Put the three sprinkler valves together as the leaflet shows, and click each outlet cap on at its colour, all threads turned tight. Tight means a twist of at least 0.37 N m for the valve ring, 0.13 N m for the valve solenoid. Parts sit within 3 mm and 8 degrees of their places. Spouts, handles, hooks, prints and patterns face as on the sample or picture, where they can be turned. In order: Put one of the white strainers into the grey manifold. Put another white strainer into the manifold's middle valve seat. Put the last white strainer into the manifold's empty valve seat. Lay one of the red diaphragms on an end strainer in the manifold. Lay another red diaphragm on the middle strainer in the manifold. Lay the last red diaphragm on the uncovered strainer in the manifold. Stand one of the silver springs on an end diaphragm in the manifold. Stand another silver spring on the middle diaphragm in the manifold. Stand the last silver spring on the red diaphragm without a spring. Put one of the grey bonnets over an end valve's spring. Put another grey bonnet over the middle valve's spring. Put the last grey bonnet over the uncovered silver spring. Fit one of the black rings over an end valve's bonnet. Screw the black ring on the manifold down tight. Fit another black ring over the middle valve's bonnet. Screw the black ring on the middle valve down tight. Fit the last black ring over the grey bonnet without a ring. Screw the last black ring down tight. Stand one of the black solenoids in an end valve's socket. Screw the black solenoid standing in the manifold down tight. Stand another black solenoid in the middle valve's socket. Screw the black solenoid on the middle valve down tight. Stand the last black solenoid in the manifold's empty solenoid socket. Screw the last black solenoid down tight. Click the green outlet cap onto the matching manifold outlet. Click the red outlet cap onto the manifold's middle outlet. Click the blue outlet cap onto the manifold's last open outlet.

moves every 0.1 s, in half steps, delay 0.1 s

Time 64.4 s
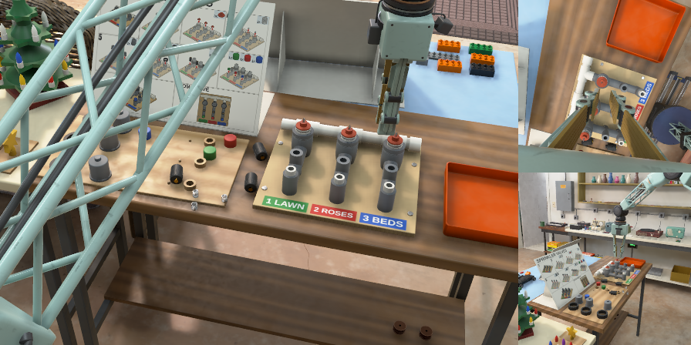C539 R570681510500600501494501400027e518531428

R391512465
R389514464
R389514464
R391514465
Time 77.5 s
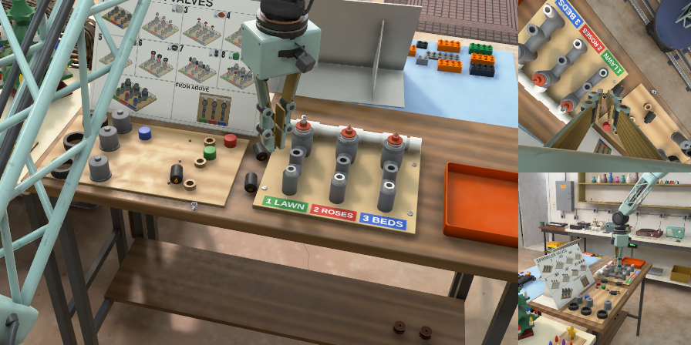C539 R519687505499600500411498455011e490516431

R604474539
R603476540
R600478538
R584490533
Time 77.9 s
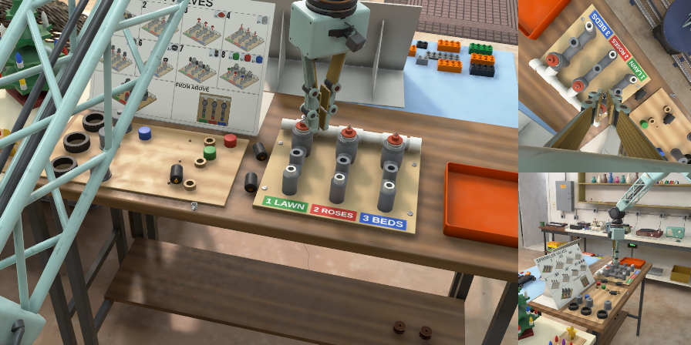C539 R541681513498600499411498455011e501523432

R569502527
R541512518
R520516509
R506512502
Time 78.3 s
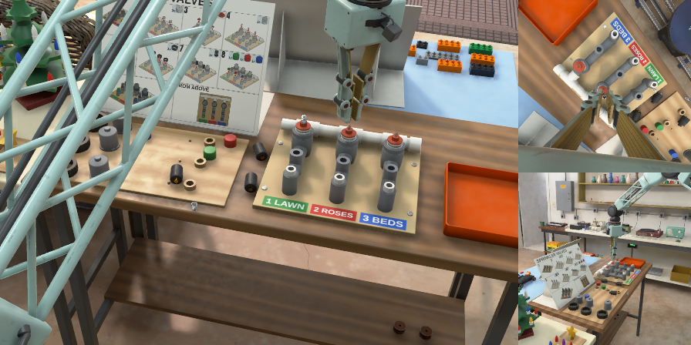C539 R555681519498600499411498455011e509531433

hold
hold
hold
hold
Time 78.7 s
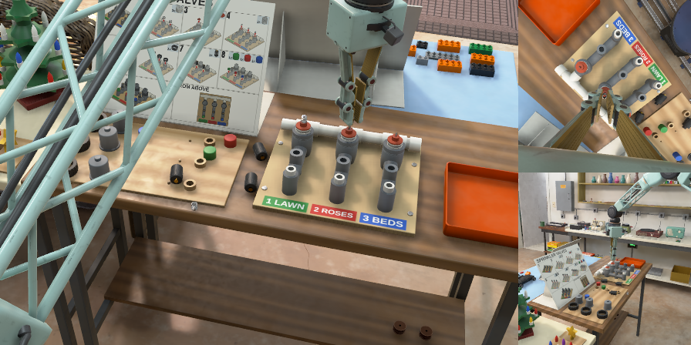C539 R556682519500600500411500455011e509531434

R499506502
R499512502
R500518500
R500516500
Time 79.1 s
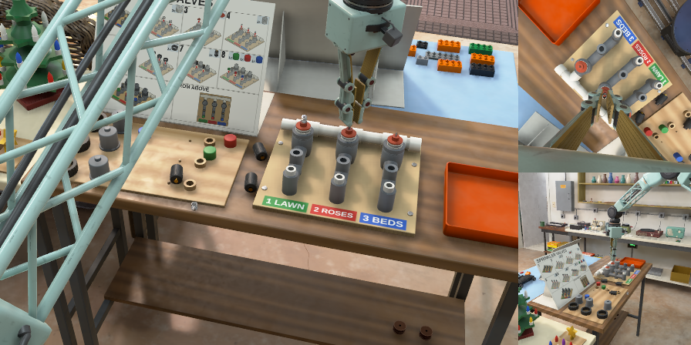C539 R556683519500600500411500455011e509532434

R500514500
R500512500
R500508500
R500502500
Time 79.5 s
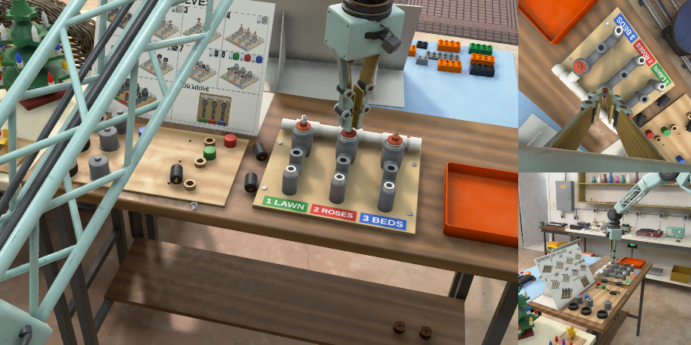C539 R556687519500600500411500455011e509534435

hold
hold
R500500500500500500515
hold
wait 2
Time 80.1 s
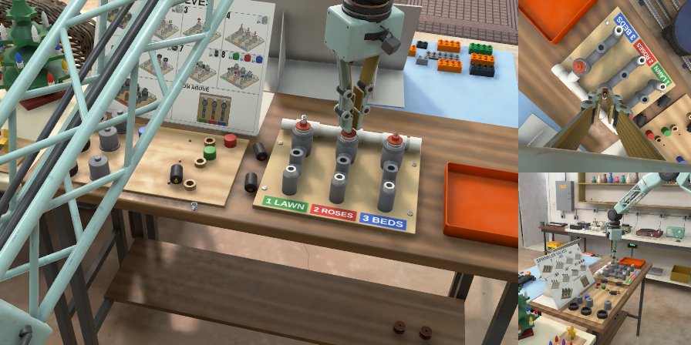C539 R556687519500600500411500455011e509534435

hold
hold
R500496500
R500486500
R497472498500496500500
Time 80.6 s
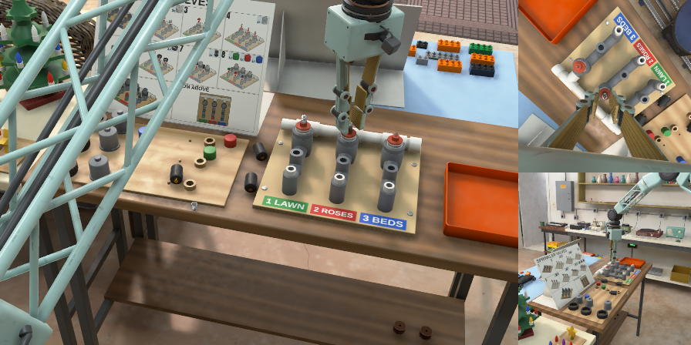C539 R556687519500600500411500455026e509534435

R491458496500486500500
R473460487500472500500
R449478475498458499500
R428498464498442499500
